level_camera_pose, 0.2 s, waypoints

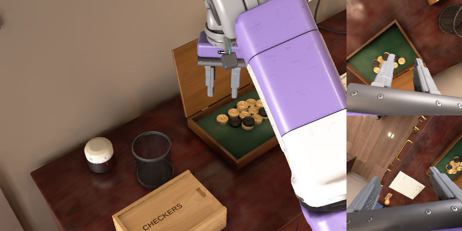R 386 417 580, 0 100 0, -99 0 16, 94. L 66 566 674, 0 100 -1, -99 0 16, 38. Camera 743, -4 68 73, 100 6 0
R597604395500600500401500516094 L517641418500600499401500516038

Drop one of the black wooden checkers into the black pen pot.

L524651424500600500401500516038
